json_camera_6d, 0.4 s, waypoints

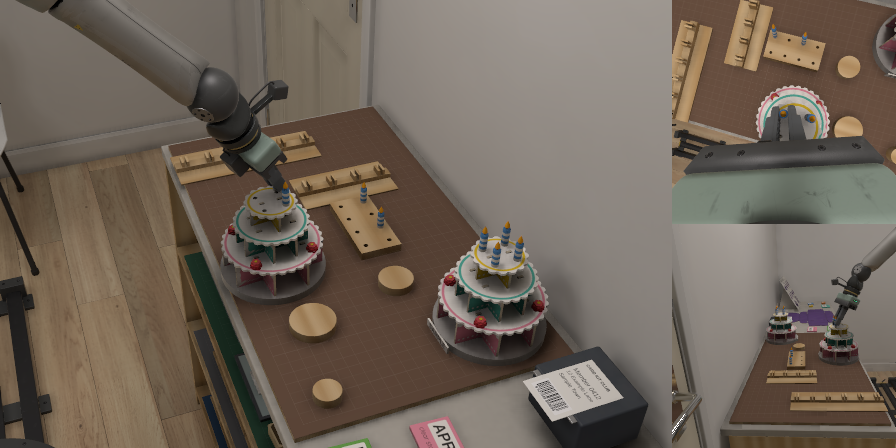R -99 -71 1422, 35 50 79, 66 47 -59, 11. Base. Camera 1004, 1 -79 -62
{"arm": {"position": [-0.099, -0.071, 1.422], "rotation": [0.668, -0.725, 0.168, 0.658, 0.471, -0.587], "gripper": 0.011}, "base": [0.000, 0.000, 0.000]}

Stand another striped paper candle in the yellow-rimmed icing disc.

{"arm": {"position": [-0.099, -0.064, 1.427], "rotation": [0.670, -0.723, 0.170, 0.658, 0.472, -0.586], "gripper": 0.008}, "base": [0.000, 0.000, 0.000]}
